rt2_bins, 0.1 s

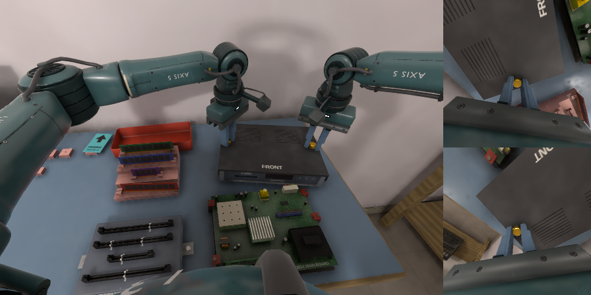R 556 -126 69, 1 0 -100, 24 97 0, 17. L 521 100 71, 0 -1 -100, -90 43 0, 17. Base. Camera 109 19 438, 70 17 -69, 23 -97 0

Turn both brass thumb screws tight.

0 128 128 128 130 129 83 225 128 128 128 128 127 83 223 128 128 128
